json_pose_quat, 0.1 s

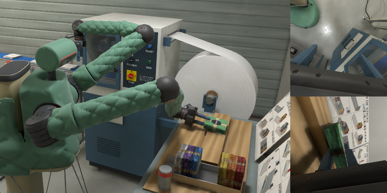R 876 134 70, 91 -38 -14, 13 -5 99, 31. L 80 649 282, 0 0 -100, 0 100 0, 110. Base. Camera 452 -1373 837, 4 92 -38, 100 -3 4
{"right": {"position": [0.876, 0.134, 0.070], "rotation": [0.546, 0.628, 0.420, 0.362], "gripper": 0.031}, "left": {"position": [0.080, 0.649, 0.282], "rotation": [0.001, 0.000, -1.000, 0.001], "gripper": 0.110}, "base": [0.000, 0.000, 0.000]}

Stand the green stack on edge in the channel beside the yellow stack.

{"right": {"position": [0.873, 0.135, 0.094], "rotation": [0.546, 0.628, 0.420, 0.363], "gripper": 0.027}}
